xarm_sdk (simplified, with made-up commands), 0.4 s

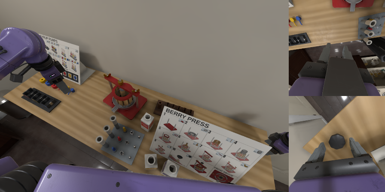R 326 -633 51, 0 0 -100, -67 74 0, 78. L 420 398 325, 0 0 -100, -64 -77 0, 42. Base. Head 6 54. Camera 123 7 724, 58 6 -81, 10 -100 0
right.set_servo_cartesian([325.9, -632.8, 51.2, -180.0, 0.1, -138.1])
right.set_gripper_position(705)
left.set_servo_cartesian([420.0, 398.4, 324.7, -179.9, 0.0, -40.0])
left.set_gripper_position(376)
base.move(0.0, 0.0, 0.0)
head.move(5.6, 54.3)

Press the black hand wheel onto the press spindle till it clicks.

right.set_servo_cartesian([328.6, -631.7, 24.4, -180.0, 0.1, -138.1])
left.set_servo_cartesian([420.1, 398.5, 324.6, -179.9, 0.0, -40.1])
base.move(-0.2, 0.0, 0.0)
